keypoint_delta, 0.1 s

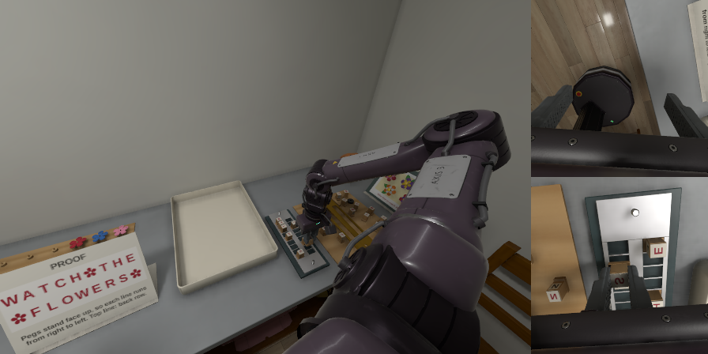R 161 598 462, 0 100 0, -92 0 -40, 19. L -470 373 -32, 0 100 0, -1 0 100, 110. Base. Camera 666, 0 58 82, 100 0 0

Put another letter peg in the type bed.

R500513500483500492517500507 L500500500 B500500500
